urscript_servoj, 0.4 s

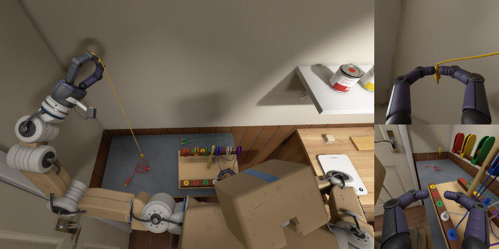R joints 63 29 -100 136 -2 -32 150, 228 90 157, 13 95 -30, 99 -14 0, 27, tips 0 -22 130, 0 21 131. L joints 125 93 -47 97 -44 30 88, 300 463 718, 74 -52 43, 55 10 -83, 4, tips 0 12 128, 0 -9 130. Torso joints 505. Base. Camera -75 182 1012, 57 9 -82, 15 -99 0
servoj([1.0921, 0.5038, -1.7404, 2.3665, -0.0343, -0.5634, 2.6151]) # right
rq_move(200) # right
set_thumb([0.000, -0.022, 0.130]) # right
set_index([0.000, 0.021, 0.131]) # right
servoj([2.1809, 1.6242, -0.8220, 1.6855, -0.7673, 0.5222, 1.5392]) # left
rq_move(247) # left
set_thumb([0.000, 0.012, 0.128]) # left
set_index([0.000, -0.009, 0.130]) # left
set_torso([0.505])
set_base([0.000, 0.000, 0.0000])

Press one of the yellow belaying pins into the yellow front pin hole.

rq_move(199) # right
set_index([0.000, 0.022, 0.131]) # right
rq_move(255) # left
set_thumb([0.000, -0.004, 0.118]) # left
set_index([0.000, 0.018, 0.107]) # left
set_base([0.000, 0.000, -0.0002])
